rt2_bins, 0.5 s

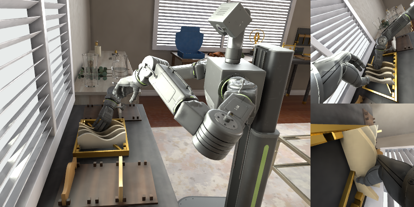R 644 -2 802, 57 13 -81, -27 96 -4, 7, tips 12 29 105, 17 50 106, 3 48 104, -11 47 101, -23 45 92. L 497 148 1027, 16 -24 -96, -76 59 -27, 26, tips 12 -20 104, 18 -59 105, 3 -58 105, -11 -59 102, -23 -60 92. Base. Camera 413 988 1331, -2 -93 -36, -100 0 6

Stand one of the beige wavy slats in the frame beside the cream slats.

0 127 130 128 123 124 129 255 128 122 130 128 131 130 128 128 128 128 128 128 128 128 128 128 128 128 128 128 128 174 128 128 128 128 128 128 128 128 128 128 128 128 128 128 128 128 128 128
